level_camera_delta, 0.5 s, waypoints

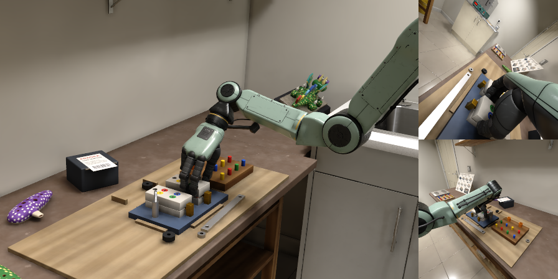R -3 603 1340, -16 99 0, -51 -8 -85, 52, tips 19 19 149, 31 90 150, 8 91 149, -14 51 67. Base. Camera 1477, 2 33 94, 100 -5 0

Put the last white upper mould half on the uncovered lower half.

R500505500500500500506t500496500i500504500m500503500r500500500
